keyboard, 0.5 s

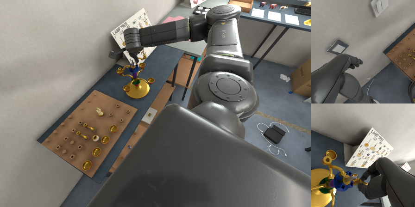R -104 458 584, 20 96 18, -45 -8 89, 0, tips 15 40 123, 17 54 124, 7 45 63, -10 43 56, -22 42 51. L -510 158 -8, 21 97 -15, 79 -26 -56, 96, tips 15 12 123, 21 -106 124, 4 -106 125, -13 -107 122, -28 -104 102. Base. Head -55 57. Camera 699, 0 84 54, 100 0 0

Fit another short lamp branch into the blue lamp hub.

R> f10 s1 i1 e3 j1 thumb 1 0 0
